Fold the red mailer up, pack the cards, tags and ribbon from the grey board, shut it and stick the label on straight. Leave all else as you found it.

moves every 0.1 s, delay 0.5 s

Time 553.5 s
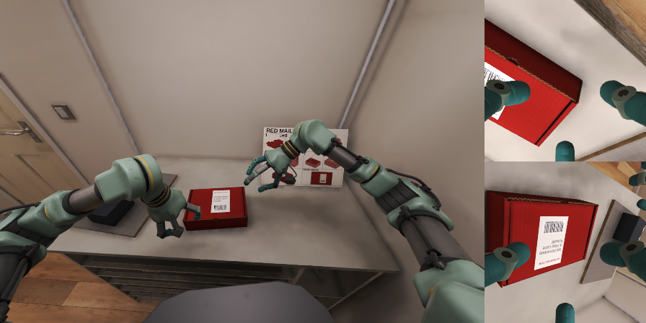C538 R509599351431572490429436529067t500458647i536520646m464521646e599579312 L452611322509597521458523412066t500541647i536479647m465479647e385580292

hold
hold
hold
hold
hold
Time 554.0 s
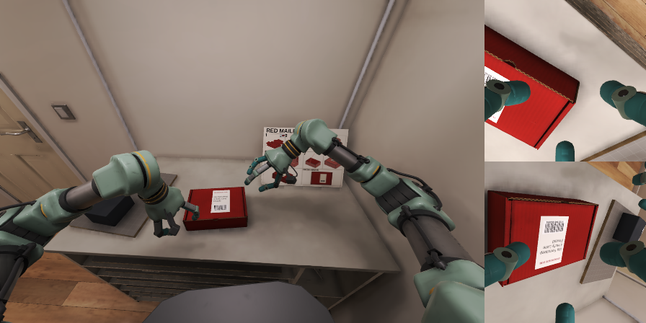C538 R509599351431572490429436529067t500458647i536520646m464521646e599579312 L452611322510598519457521412066t500541647i536479647m465479647e384579291

hold
hold
hold
hold
hold
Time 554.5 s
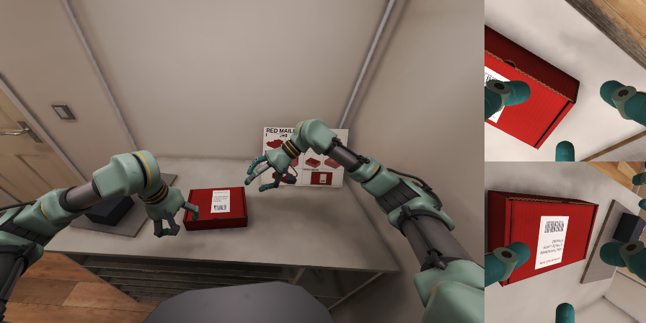C538 R509599351431572490429436529067t500458647i536520646m464521646e599579312 L452611322509598519457521412066t500541647i536479647m465479647e384579291

done
